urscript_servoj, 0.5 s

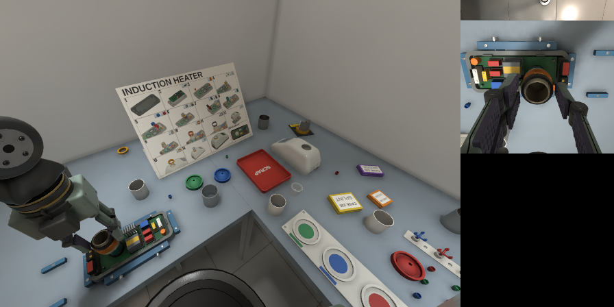R joints -110 106 60 133 57 100 -45, 456 180 100, 0 0 -100, -26 97 0, 47. Torso joints 582. Base. Camera 234 -27 467, 69 -24 -68, -32 -95 0
servoj([-1.9246, 1.8548, 1.0428, 2.3209, 0.9967, 1.7374, -0.7851])
rq_move(156)
set_torso([0.582])
set_base([0.000, 0.000, 0.0000])

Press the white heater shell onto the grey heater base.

servoj([-1.8226, 1.9339, 0.9547, 2.3019, 0.8832, 1.7372, -0.9188])
rq_move(56)
set_base([0.000, 0.000, 0.0001])
